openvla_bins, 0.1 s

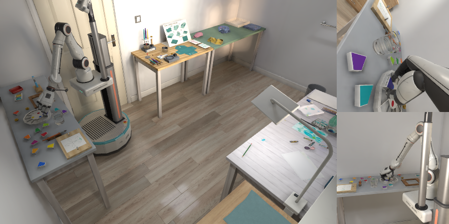R -1015 8 1807, -50 74 46, 15 60 -79, 14, tips 21 42 176, 22 90 178, 9 64 89, -14 61 79, -31 60 72. Base. Camera 1196, 0 -77 -64

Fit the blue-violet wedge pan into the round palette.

128 128 128 128 127 129 1 128 128 128 128 128 128 128 128 128 128 128 128 128 128 128 128 128 128
